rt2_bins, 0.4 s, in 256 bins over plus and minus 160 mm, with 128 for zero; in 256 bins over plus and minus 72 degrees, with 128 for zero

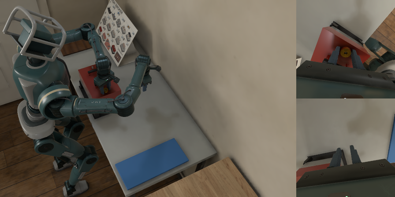R 522 -176 996, 0 0 -100, -1 -100 0, 28. L 327 -90 981, 0 1 -100, -95 -31 0, 37. Base. Camera -24 -1195 2319, 31 55 -78, 89 -46 3

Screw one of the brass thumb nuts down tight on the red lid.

0 128 128 128 128 128 128 191 128 128 128 128 128 208 170 128 128 128
